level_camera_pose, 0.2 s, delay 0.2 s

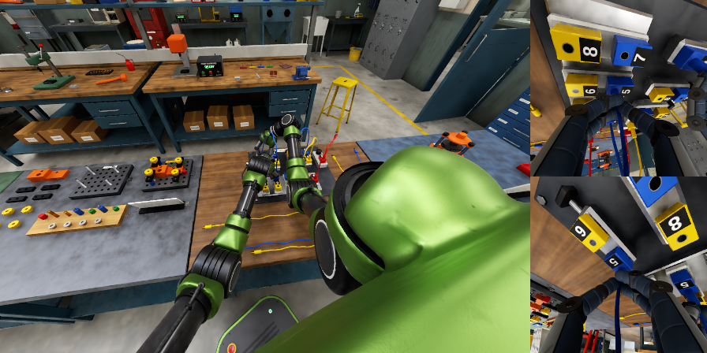R -21 630 689, -33 91 -24, 86 19 -48, 0, tips 0 -8 145, 12 4 146, -12 8 147. L 48 630 585, 40 86 32, -27 -23 94, 0, tips 0 8 145, 12 -2 144, -12 -6 146. Base. Head -38 48. Camera 731, 0 75 66, 100 0 0
R495657422467591476586519452000t500500500i500500500m500500500 L512658396540586532473477594000t500500500i500500500m500500500 B500500500 E500500

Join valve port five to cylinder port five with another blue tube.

R495656422467591476586519452027t500486501i500516501m500515500 L512656396539586532473477594029t500514501i500478503m500483500 E501500
